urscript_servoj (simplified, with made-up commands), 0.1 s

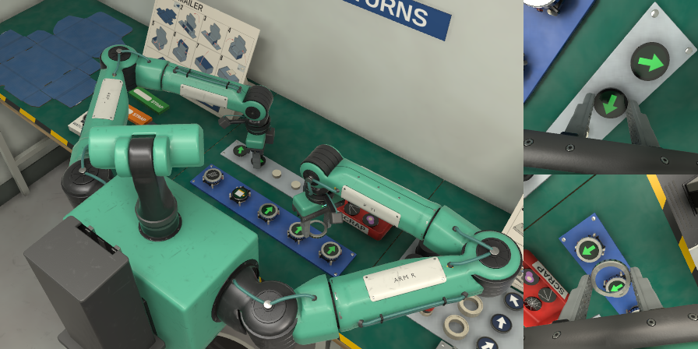R joints 103 44 -89 135 -77 91 -155, 378 -144 134, 0 0 -100, -91 40 0, 49. L joints 95 41 -101 109 91 -82 7, 545 168 29, 0 1 -100, 87 49 0, 42. Torso joints 510. Base. Camera -328 -562 1226, 52 42 -74, 62 -78 -2
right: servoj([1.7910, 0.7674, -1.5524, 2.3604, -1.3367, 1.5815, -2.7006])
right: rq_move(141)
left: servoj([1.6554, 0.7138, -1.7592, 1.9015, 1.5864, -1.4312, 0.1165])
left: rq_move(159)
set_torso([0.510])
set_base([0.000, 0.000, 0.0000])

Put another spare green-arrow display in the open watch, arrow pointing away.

right: servoj([1.7893, 0.7675, -1.5539, 2.3616, -1.3398, 1.5803, -2.6999])
right: rq_move(164)
left: servoj([1.6710, 0.7181, -1.7539, 1.9224, 1.5931, -1.4379, 0.1931])
left: rq_move(167)
set_torso([0.511])
set_base([0.000, 0.000, -0.0001])
